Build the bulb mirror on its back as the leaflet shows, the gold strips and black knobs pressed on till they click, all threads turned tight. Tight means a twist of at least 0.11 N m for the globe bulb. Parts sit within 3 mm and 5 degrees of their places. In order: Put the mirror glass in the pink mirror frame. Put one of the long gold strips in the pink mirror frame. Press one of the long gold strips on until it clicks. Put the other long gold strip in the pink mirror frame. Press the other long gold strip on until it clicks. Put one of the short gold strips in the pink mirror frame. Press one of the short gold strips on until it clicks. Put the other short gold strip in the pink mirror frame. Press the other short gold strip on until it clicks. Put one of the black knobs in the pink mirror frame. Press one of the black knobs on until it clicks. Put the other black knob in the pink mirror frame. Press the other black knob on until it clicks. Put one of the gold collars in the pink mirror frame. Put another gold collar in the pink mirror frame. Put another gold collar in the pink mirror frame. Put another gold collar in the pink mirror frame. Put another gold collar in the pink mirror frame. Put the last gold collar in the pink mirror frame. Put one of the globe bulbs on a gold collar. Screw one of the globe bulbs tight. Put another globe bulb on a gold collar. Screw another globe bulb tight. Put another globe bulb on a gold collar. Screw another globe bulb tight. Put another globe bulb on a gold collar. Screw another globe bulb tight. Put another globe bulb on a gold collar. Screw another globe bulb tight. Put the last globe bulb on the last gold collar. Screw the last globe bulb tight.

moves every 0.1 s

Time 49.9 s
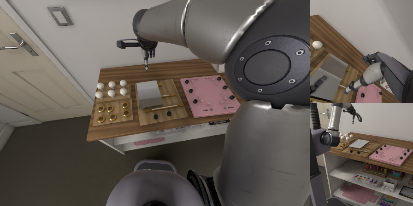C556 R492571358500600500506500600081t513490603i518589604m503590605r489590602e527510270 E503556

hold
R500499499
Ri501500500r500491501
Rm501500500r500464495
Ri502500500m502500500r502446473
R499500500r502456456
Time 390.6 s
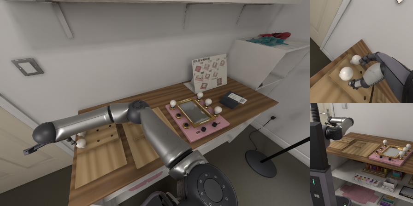C542 R401618316501600500455500589057t512504604i520574605m505574605r492534555e485569315 E460543

R498517498
R500511499
hold
hold
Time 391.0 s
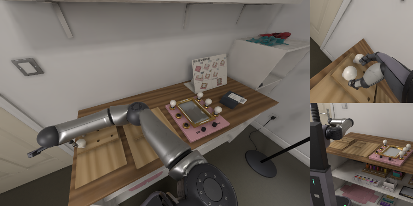C542 R400622316500600500455500589057t512504604i520574605m505574605r492534555e484571315 E460543

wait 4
R501499499
hold
hold
hold
R500509499
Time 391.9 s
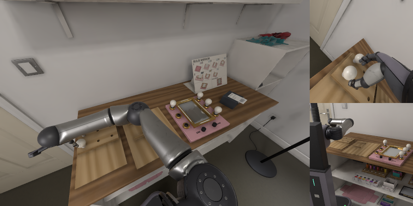C542 R401622316500600500455500589057t512504604i520574605m505574605r492534555e485571315 E460543

R500518499
R500524499
R500523499t500505500i500496500m500496500
R500517499t500513500i500489500m500488500
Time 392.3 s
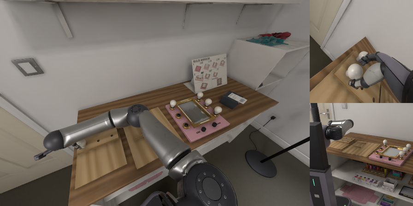C542 R400629316500600500455500589053t512507604i520572605m505572605r492534555e484574315 E460543

R500510499i500489500m500488500
Rt500501500i500499500m500499500
Rt501505499i499500499m500499499r500500499
Rt501512498i499497499m500496498r500500497
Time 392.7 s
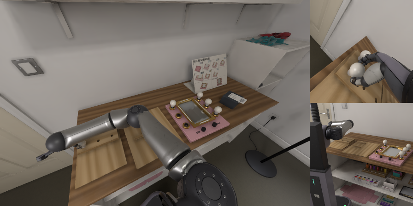C542 R400631316500600500455500589041t512513604i520567605m505567605r492534555e484575315 E460543

Rt501516497i499493499m500492498
Rt501514498
R501499499t501515497i500491499m500491498r500500498
R501496499r500500498
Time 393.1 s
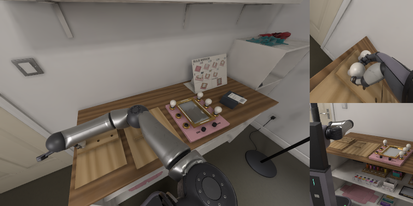C542 R401631316500600500455500589039t513514604i520566605m506566605r492534552e484575315 E460543

R500492499t501516497r500500498
R500487499r500500498e501497501
R500483499
R500482500r500500498
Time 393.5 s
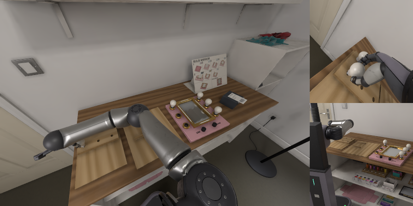C542 R401627316500600500455500589039t512514604i521566605m506566605r492534550e484574315 E460543

R500482500
R500486499
R500490499r500501499
hold
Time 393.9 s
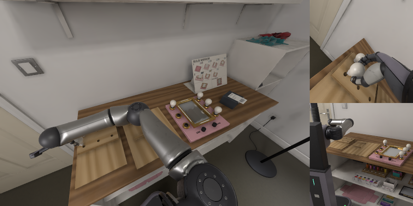C542 R400623316500600500455500589039t512514604i521566605m506566605r492534548e484572315 E460543

R500497499
hold
Rr500501499
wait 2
R515498505500494501500
R531497511500489501500e537500524
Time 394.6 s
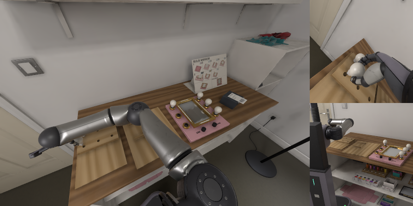C542 R401623316500600500454500589039t512514604i521566605m506566605r492536547e486571316 E460543

R549497518500483500500e559499533
R561497522500479500500e573498533
R567497524500476500500e584499529
R569497525500475500500e589498521
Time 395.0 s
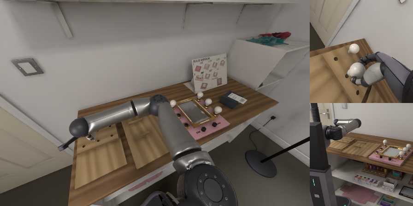C543 R419622323499600500436499577039t512514604i521566605m506566605r492536547e507571326 E460543

R570497525500475500500e591502512
R570497525500476500500e590503502
R570497525500476500500
R570498525500476499500
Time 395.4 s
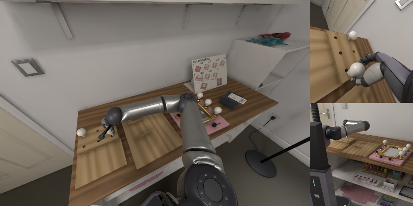C542 R441622331499600500417499556039t512514604i521566605m506566605r492536547e536572329 E460543

R569497526500475499500
R569496526500475500500
R569496526500475500500
R569497526500475500500
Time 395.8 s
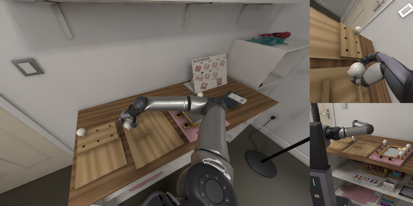C543 R464620340500600499405500531039t512514604i521566605m506566605r492536547e560572321 E460543

R569497526500475500500
R569497526500474500500
R569497526500474500500
R568497526500474500500
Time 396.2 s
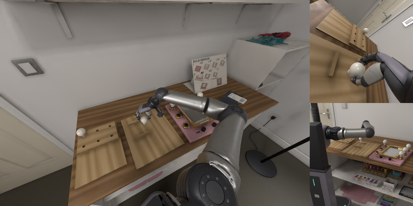C542 R487620349500600499400500504039t512514604i521566605m506566605r492536547e573574312 E460543

R568497525500474500500
R568497525500474500500
R569497525500474500500
R569497526500474500500
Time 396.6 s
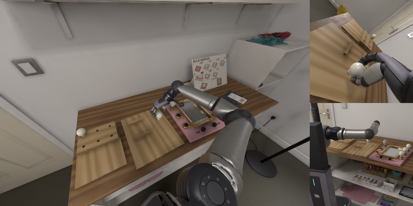C542 R509619357500600499403500475039t512514604i521566605m506566605r492536547e576575308 E460543

R569497526500475500500
R567497525500475500500
R561498523500477500500
R552500520500480499500
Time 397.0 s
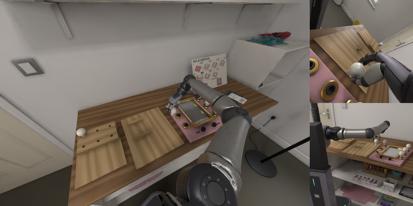C543 R531619366499600498413499450039t512514604i521566605m506566605r492536547e573574311 E460543

R538504514501486499500
R524507508501491499500
R512508503
R504507501
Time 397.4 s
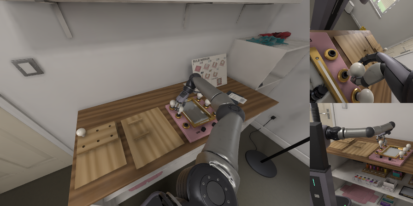C543 R542620369499600499420499439039t512514604i521566605m506566605r492536547e570574314 E460543

R500504500500499499500
hold
hold
hold
hold
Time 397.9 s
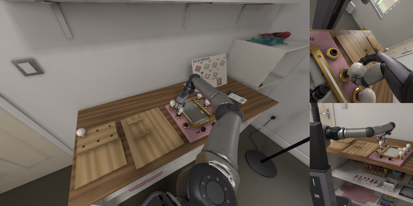C543 R542622369500600499421499439039t512514604i521566605m506566605r492536547e569574314 E460543

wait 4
R499500500
R499502500501500500500
R499504500
R499505499
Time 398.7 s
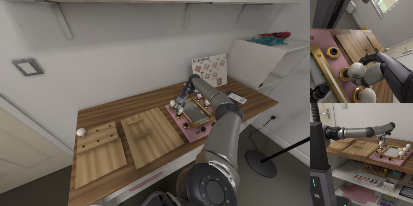C543 R542623370500600499421500439039t512514604i521566605m506566605r492536547e569574314 E460543

R499506499
R499507499500504500500
R500505499500522500500
R500503499500543500500
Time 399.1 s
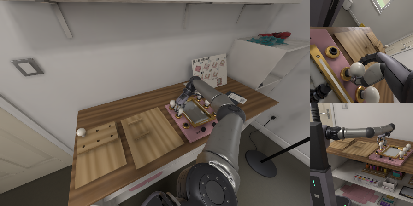C543 R542625370500600500414500449039t513514604i521566605m506566605r492536547e571574313 E460543

R500501499500559500500t501516497i498492499m499493499e542506459
R500501499500567500500
R500501499500570500500e540502449
R499501499501571501500
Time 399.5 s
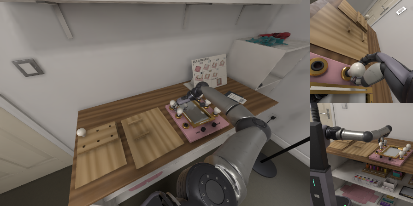C542 R542625370501600499402501519039t512514604i520566605m505566605r492536547e583577300 E460543

R499501499501568501500
R499501499501565501500
R499501499501562501500
R499501499501560501500
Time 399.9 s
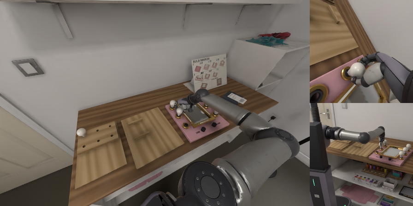C542 R542625370501600499439501580039t512514604i520566605m505566605r492536547e591574288 E460543

R498501499501561500500e502495496
R498501499501564500500
R498501500501568500500
R499501500502570500500
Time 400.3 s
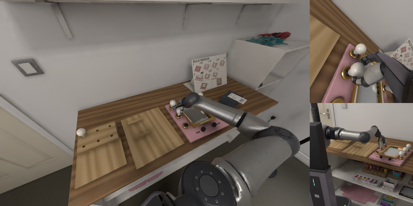C542 R542625369500600498506502600039t512515604i520566605m505566605r492536547e590573288 E460543

R499501500502571499500
R499501500501572499500
R499501500501569499500
R499501500501560499500
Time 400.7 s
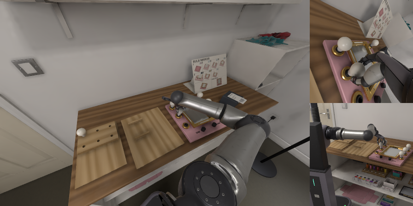C542 R542625369499600499574501567039t512515604i520566605m505566605r492536547e583574301 E460543

R499500499500547498500
R499500499500529498500
hold
hold
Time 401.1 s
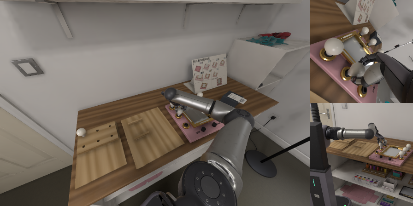C543 R542625369501600500592499540039t512515604i520566605m505566605r492536547e576575309 E460543

R499501499500502500500
hold
hold
R499500499500501500500t501513498i499492499
R499501499500502500500t500505500i500497500m500497500
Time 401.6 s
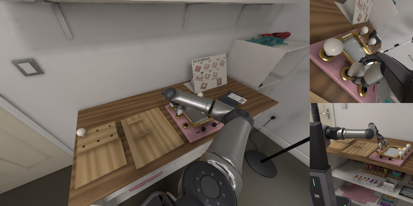C542 R542625369501600500592500539039t512515604i520566605m505566605r492536547e575575309 E460543

Rt500499500i500501500m500501500
R499501500499499500500t500498500i500502500m500502500
R500500500498480502500t500497500i500503500m500503500
R500500501496458505500t500497500i500503500m500504500
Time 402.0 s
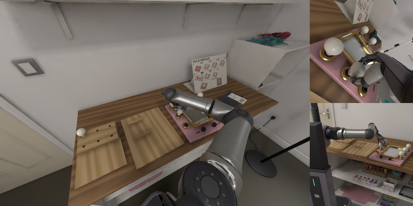C543 R542626369500600499591501542044t512512604i520569605m505569605r492536547e576575308 E460543

R501498500494441506500t500497500m500503500
R501498500492433506500t500497500i500501500m500501500r500499503
R500498500491430504500r500499504
R499498501491429502500r500500505
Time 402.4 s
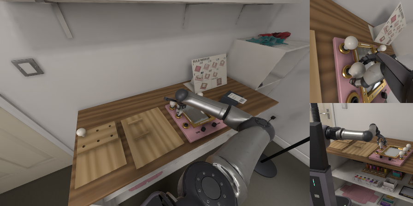C542 R542626369497599488542512590049t512509604i520571605m505571605r492535549e585575298 E460543

R498498502491429500500r500499505
R498498502491429499500r500499504
R497499501492429497500r500499503
R497499501493429496500
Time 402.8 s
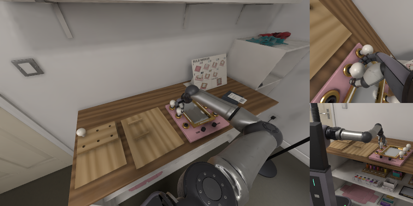C542 R542625369511597479466523591050t512509604i520571605m505571605r492534555e586575295 E460543

R496499500494429494500
R496499499495429492500
R496499497497429491500
R496499496498429490500
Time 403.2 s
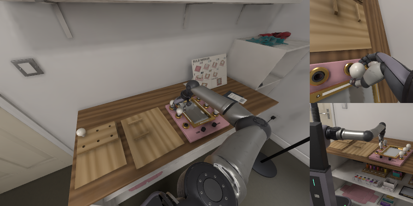C543 R541625369532594491414533539050t512509604i520571605m505571605r492534555e582575301 E460543

R497500495500428490500
R498500495502428490500
R500500495504429491500
R501499495505429493500
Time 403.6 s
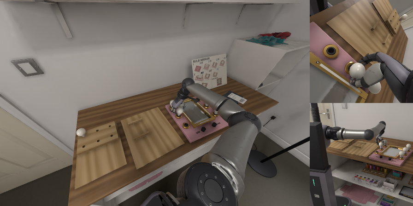C543 R541625369538590521416543468050t512509604i520571605m505571605r492534555e579575306 E460543

R503499496504429496500
R504499497502429498500
R504500498501429499500
R504500499500431500500t501505500i500495500m500496500
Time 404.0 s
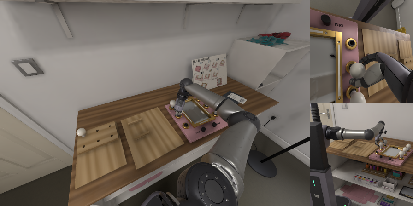C542 R542625369513588546465547419050t512509604i520571605m505571605r492534555e579575306 E460543

R503499499500438500500m500490500
R502499500500449500500t500505500i500495500m500495500
R501499500500467500500t500504500i500495500
R500499500500488500500i500498500m500498499
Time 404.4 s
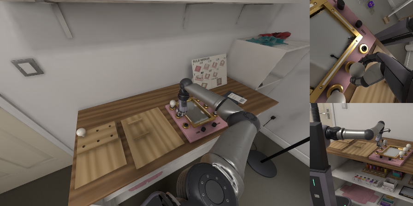C542 R542625369484588545517547413041t513512604i520566605m505566606r492534555e578575306 E460543

R498500499500518500500t500510499i499496500m500495499r500500498
R496500499500545500500t501517497i499493499m500491498
R494500499500563500500i499492499r500500497
R494500500500571500500t502517497i499490499m500490498
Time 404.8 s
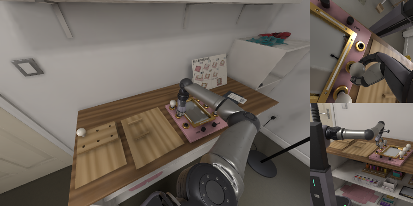C542 R542625369500588548487547413039t512514604i520566605m505565605r492534553e578575306 E460543

R494500501500573500500t501512498i499493499m500493498r500500498
R494500502500574500500i499494499r500500498
R495500503500574500500r500500498
R496499504500574500500t501514498i499494499r500500498
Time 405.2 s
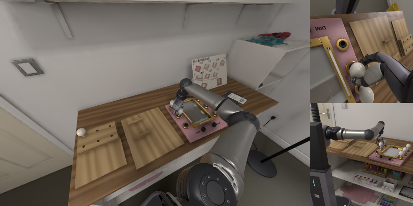C542 R541626369536588532427548451039t512513604i520565605m505565605r492534551e578575306 E460543

R497499504500574500500t501513499m500494499r500500498
R498499505500574500500t502514498m500493499r500501498
R499499505500574500500t502513498
R500500505500575500500r500501499
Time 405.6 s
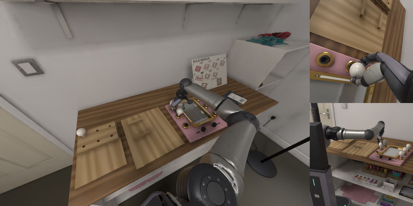C543 R541625370548587495415548520039t513513605i520565605m505565605r492535548e578575306 E460543

R501500504501575500500t501515497i499493499m500492498r500501499
R502500504501575500500t501514497m500493498
R503500503501574500500t501516497m500492498
R503499502501574500500t502517497i499492499r500501499
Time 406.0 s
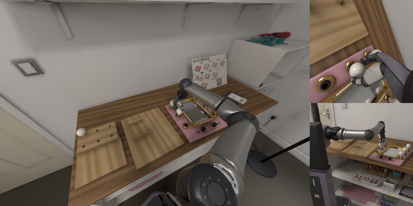C542 R542626370529587461458548577039t512513604i520565605m505565605r492536547e578575306 E460543

R504499501500574500500t502518497m500491498
R504499500500574500500
R504499499500575500500
R504500498501575499500
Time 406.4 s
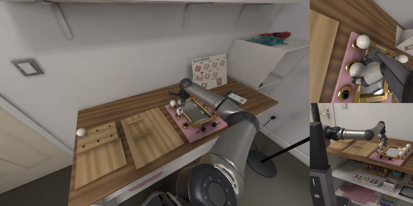C543 R542626370491587452528548583039t512514604i520565605m505565605r492536547e578575306 E460543

R504500497501575499500
R503500496500574499500e500498501
R502500495500574500500e500498501
R501500495500574500500
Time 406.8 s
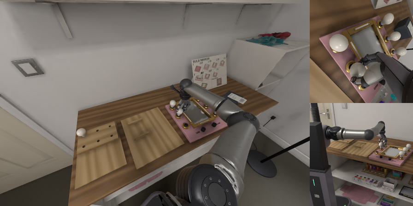C542 R542626370459588475581548534039t512514604i520565605m505565605r492536547e578576306 E460543

R500499494500574500500
R499499494500573499500t502513498i499493499m500493498
R498500495500565499500t501504500i500498500m500498500
R498500496500554500500t500499500i500501500m500501500
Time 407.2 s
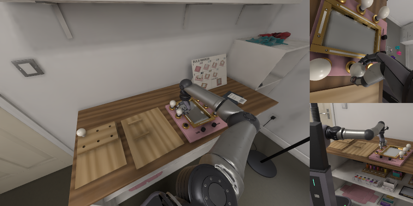C542 R542626369454588512581547466040t512513604i520566605m505565605r492536547e578576306 E460543

R498499497500535500500t500498500i500502500m500502500
R499500498499519500500t500497500i500503500m500503500
Rt500496500i500504500m500504500
Rr500499504
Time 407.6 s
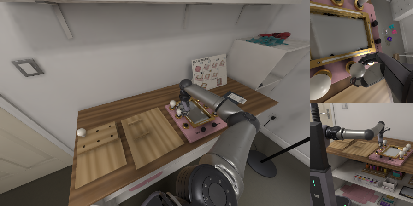C543 R542627369460588525567547442046t512510605i520569605m505569606r492536547e578576306 E460543

R499499499i500501500r500497505
Rt501499500r500498506
Rm501500500r500499505
R500499501501487500500
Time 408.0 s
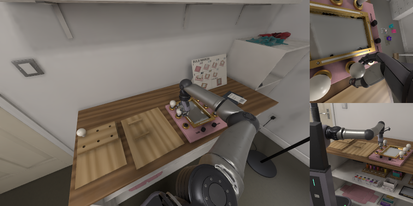C543 R542627369460588525566547442050t512508605i520570605m505571606r492534553e578576306 E460543

R500499502501465500500r500500502
R500499504500445500500
R500499505500432500500r500500501
R499499505500427500500
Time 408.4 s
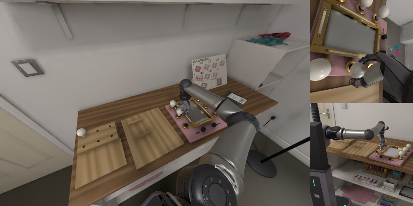C542 R542626370452588503586547480050t513508605i520570605m506571606r492534555e578576306 E460543

R498499504500426500500
R497499503500425500500
R496499503500425500500
R496499503500425500500
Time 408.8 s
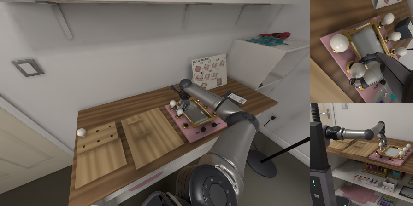C542 R542626370465588466572548550050t513508605i520570605m506571606r492534555e578576306 E460543

R495499502500425500500
R495499501501425500500
R494499499501425500500
R494499498501425500500
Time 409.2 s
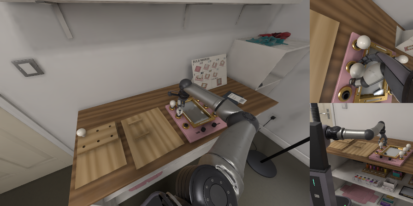C543 R542626370502588452510548587050t513508605i520570605m506571606r492534555e578576306 E460543

R494499497500425500500
R495500497500426500500
R496500496500426500500
R497499495500425500500
